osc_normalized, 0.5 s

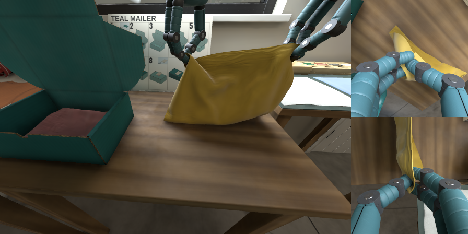R 419 -330 195, 7 26 -96, 96 -29 -1, 0, tips 0 -4 145, 12 5 147, -12 1 146. L 490 -105 179, 0 1 -100, 38 -92 -1, 0, tips 0 3 142, 12 -2 144, -12 -6 145. Base. Head -12 38. Camera 190 -18 241, 77 -16 -61, -21 -98 0

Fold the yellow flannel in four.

[-0.195, -0.005, -0.135, 0.000, 0.000, 0.000, 1.00, 0.000, 0.000, 0.000, 0.000, 0.000, 0.000, 0.000, 0.000, 0.000, -0.189, -0.011, -0.130, -0.001, -0.002, -0.248, 1.00, 0.000, 0.000, 0.000, 0.000, 0.000, 0.000, 0.000, 0.000, 0.000, 0.000, 0.000, 0.000, 0.000, 0.000]
